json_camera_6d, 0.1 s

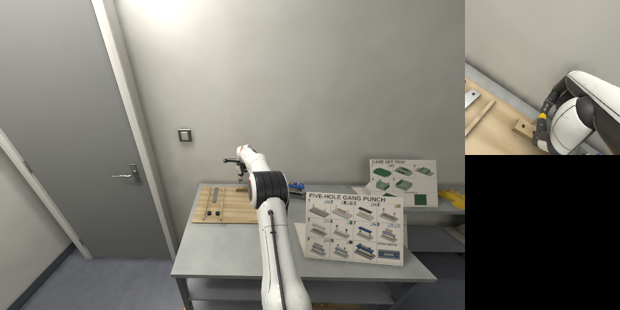R 53 157 1071, 1 89 46, 1 -46 89, 1, tips 24 50 154, 26 81 157, 9 63 92, -14 59 82, -31 58 74. Base. Camera 756, 0 -89 -46
{"arm": {"position": [0.053, 0.157, 1.071], "rotation": [-1.000, 0.003, 0.016, 0.013, -0.461, 0.887], "gripper": 0.001, "thumb": [0.024, 0.050, 0.154], "index": [0.026, 0.081, 0.157], "middle": [0.009, 0.063, 0.092], "ring": [-0.014, 0.059, 0.082], "little": [-0.031, 0.058, 0.074]}, "base": [0.000, 0.000, 0.000]}

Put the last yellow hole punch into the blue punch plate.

{"arm": {"position": [0.080, 0.131, 1.056], "rotation": [-0.999, -0.009, 0.030, 0.031, -0.464, 0.885], "gripper": 0.000, "thumb": [0.024, 0.053, 0.153], "index": [0.026, 0.078, 0.155], "middle": [0.009, 0.062, 0.092], "ring": [-0.015, 0.060, 0.082], "little": [-0.030, 0.058, 0.075]}, "base": [0.000, 0.000, 0.000]}
